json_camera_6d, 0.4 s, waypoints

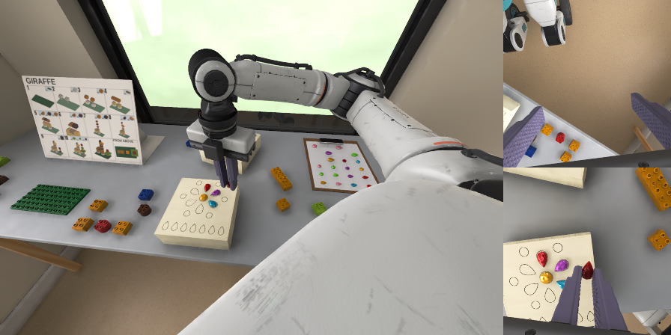R -59 41 440, 1 69 72, 93 25 -25, 16. L -396 145 95, 0 70 72, -80 43 -42, 128. Base. Head -37 46. Camera 468, 0 -70 -72
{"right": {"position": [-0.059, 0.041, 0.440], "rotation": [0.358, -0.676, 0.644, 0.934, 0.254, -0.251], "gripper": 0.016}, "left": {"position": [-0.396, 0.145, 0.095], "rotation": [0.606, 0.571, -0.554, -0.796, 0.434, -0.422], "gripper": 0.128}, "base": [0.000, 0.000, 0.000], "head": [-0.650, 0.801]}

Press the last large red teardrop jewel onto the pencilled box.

{"right": {"position": [-0.135, 0.084, 0.421], "rotation": [0.121, -0.714, 0.689, 0.993, 0.088, -0.083], "gripper": 0.000}, "left": {"position": [-0.397, 0.145, 0.096], "rotation": [0.606, 0.571, -0.554, -0.796, 0.435, -0.421], "gripper": 0.128}, "base": [0.000, 0.000, 0.000], "head": [-0.649, 0.801]}
